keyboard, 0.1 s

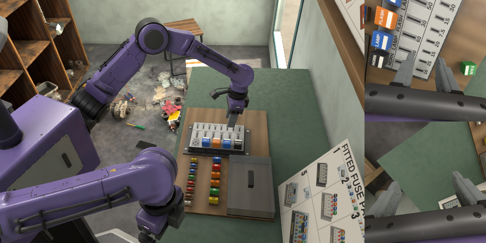R -79 613 299, 0 100 0, 48 0 88, 94. L 130 805 836, -15 99 0, 0 0 100, 40. Base. Camera 905, -5 69 72, 100 7 0

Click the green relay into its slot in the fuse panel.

L> d4 w21 q2 j2
